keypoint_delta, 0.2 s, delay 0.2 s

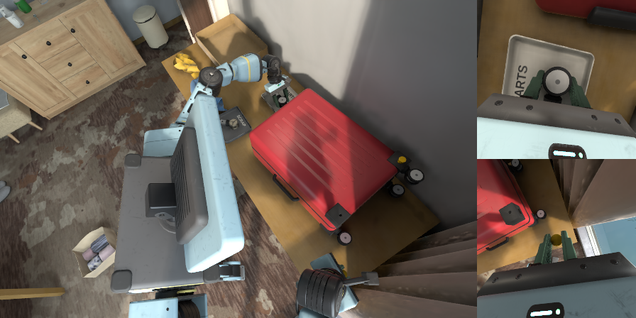R 141 753 16, 40 90 17, 40 0 -92, 19. L 40 1045 810, 20 91 -35, -86 0 -51, 47. Base. Camera 1068, -16 89 43, 98 17 0

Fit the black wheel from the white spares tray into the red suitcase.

R500500500508500482492500517 L499471500509500505492500494 B500500500
